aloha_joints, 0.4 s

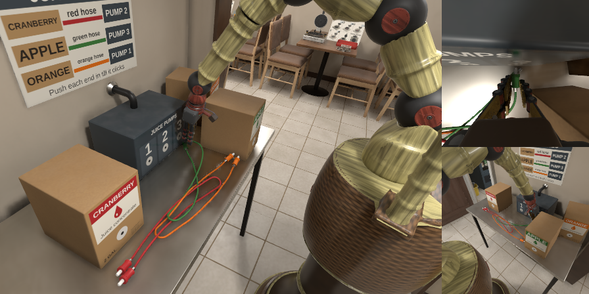R joints -15 39 28 80 -24 21 17, 708 139 67, 25 -9 -96, 32 -93 17, 19. Torso joints 362. Base. Camera 36 769 686, 51 -64 -58, -74 -67 9
[-0.261, 0.687, 0.488, 1.394, -0.428, 0.372, 0.299, 0.14, 0.362, 0.000, 0.000, 0.000]

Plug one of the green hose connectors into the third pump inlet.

[-0.260, 0.708, 0.470, 1.373, -0.399, 0.390, 0.270, 0.00, 0.362, 0.000, 0.000, 0.000]
